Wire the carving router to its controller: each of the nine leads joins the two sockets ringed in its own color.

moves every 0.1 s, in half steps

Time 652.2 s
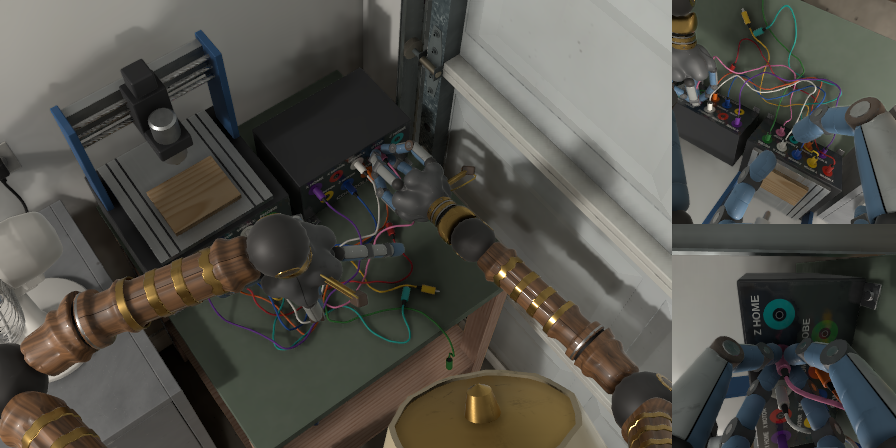C560 R515850490443519580450569448013t500483678i515500677m499515677r483499678e617827350 L482799399509594534521531407032t500526663i645500659m500474663r355500658e383762338

R501496488t500501500i499500500m501500500r503501499e501502497
R502494490t500510495i484500492m500485492r517501491e501502497
R504496494t500519489i472500483m500473483r527500483e498500501
Rt500520487i471500480m500473482r528500481e497498503
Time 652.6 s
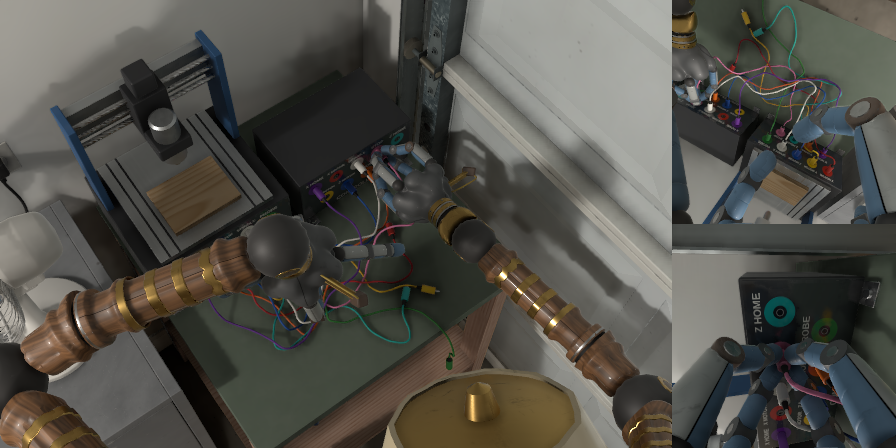C560 R515850489443519580450570448009t500484678i514500677m500512676r486500677e618828349 L483799399509594534521531407032t500526663i645500659m500474663r355500658e383762338

hold
hold
R500500500
R496502506
R491502515495500498500
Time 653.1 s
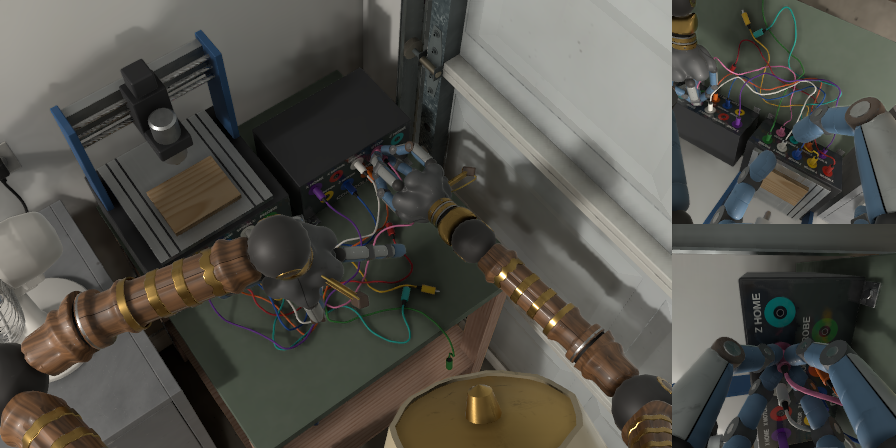C560 R515850489443519580450570448008t500485677i514500677m500512676r486500677e617827349 L483799398509594534521531407032t500526663i645500659m500474663r355500658e384762338

R486500524491498495500
R487502525497490499500
R491506528506486504500
R487508525512496508500
